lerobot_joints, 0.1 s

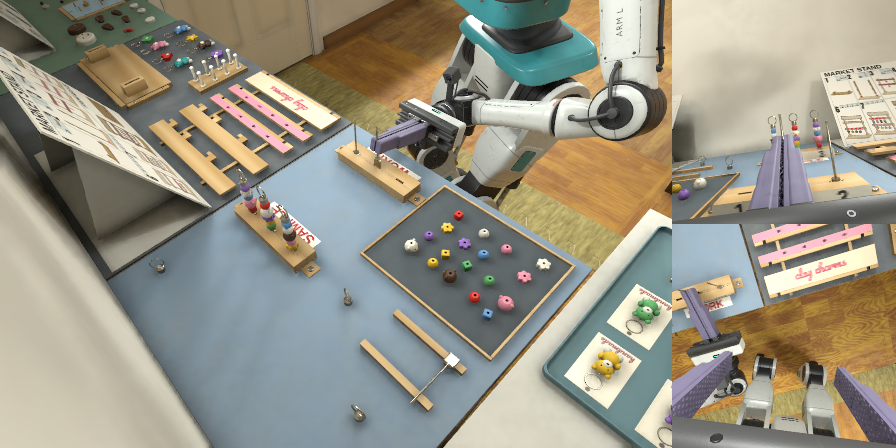R joints 105 0 -78 88 104 -102 90, 367 68 261, 0 0 -100, 0 -100 0, 128. L joints 6 41 -68 105 -82 -94 110, 436 290 67, 88 40 25, 41 -91 0, 1. Torso joints 346. Base. Camera 649 843 565, -13 -63 -77, -95 30 -8
{"right_j1.pos": 104.7, "right_j2.pos": 0.5, "right_j3.pos": -78.2, "right_j4.pos": 87.8, "right_j5.pos": 104.4, "right_j6.pos": -102.1, "right_j7.pos": 90.5, "right_grip.pos": 100, "left_j1.pos": 6.1, "left_j2.pos": 41.1, "left_j3.pos": -68.0, "left_j4.pos": 105.1, "left_j5.pos": -82.2, "left_j6.pos": -94.1, "left_j7.pos": 110.0, "left_grip.pos": 1, "t1.pos": 345.6, "forward.pos": 0.0, "left.pos": 0.0, "turn_left.pos": 0.0}

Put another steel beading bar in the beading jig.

{"right_j1.pos": 104.7, "right_j2.pos": 0.4, "right_j3.pos": -78.2, "right_j4.pos": 87.8, "right_j5.pos": 104.4, "right_j6.pos": -102.1, "right_j7.pos": 90.4, "right_grip.pos": 100, "left_j1.pos": 6.0, "left_j2.pos": 40.7, "left_j3.pos": -68.0, "left_j4.pos": 104.0, "left_j5.pos": -82.3, "left_j6.pos": -94.0, "left_j7.pos": 110.7, "left_grip.pos": 0, "t1.pos": 345.7, "forward.pos": 0.3, "left.pos": 0.1, "turn_left.pos": 0.0}
